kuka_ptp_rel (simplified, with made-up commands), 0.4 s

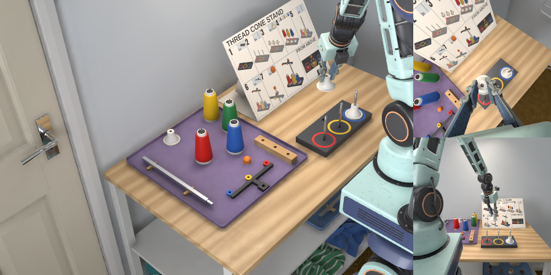R joints 17 20 -18 126 25 13 -23, 439 -265 234, 32 -21 -92, -55 -83 0, 22. Torso joints 438. Base. Camera -394 1028 1287, 56 -52 -65, -72 -69 -7

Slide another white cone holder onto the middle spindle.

PTP_REL {A1 17.27, A2 3.66, A3 12.85, A4 3.50, A5 6.50, A6 -8.51, A7 -9.65}
GRIP(17.1)
